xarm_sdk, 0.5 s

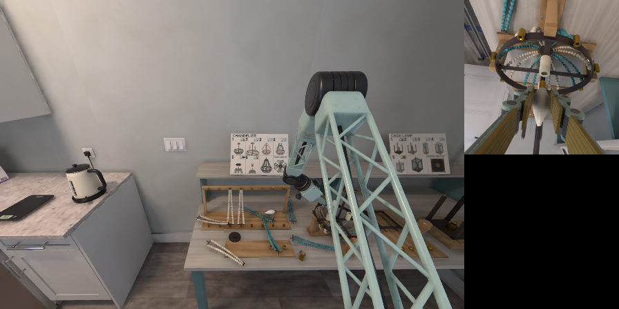R 767 -373 221, 0 -77 -64, 100 -2 2, 31. Base. Camera 72 209 881, 91 -1 -42, -1 -100 0
arm.set_servo_cartesian([766.8, -373.2, 221.0, 178.3, 50.0, 87.5])
arm.set_gripper_position(149)
base.move(0.0, 0.0, 0.0)

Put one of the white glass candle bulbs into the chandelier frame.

arm.set_servo_cartesian([767.4, -373.1, 212.1, 178.0, 50.7, 87.7])
arm.set_gripper_position(123)
